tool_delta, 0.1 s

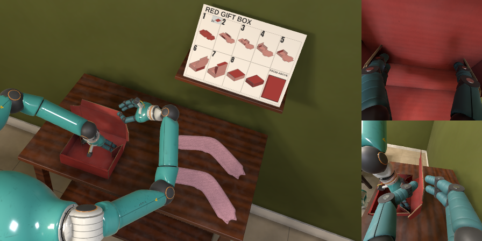R -89 1194 1087, -80 45 39, 31 -23 92, 14, tips 0 -16 146, 12 15 147, -12 15 147. L -187 1436 1079, 12 92 37, -97 3 23, 126, tips 0 76 145, 12 -74 147, -12 -74 147. Base. Camera 1455, 10 74 66, 99 -13 0

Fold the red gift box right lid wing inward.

R504504512500498499501i500500500m500500500 L506502510498501501492t500491503i500513505m500501500 B500500500
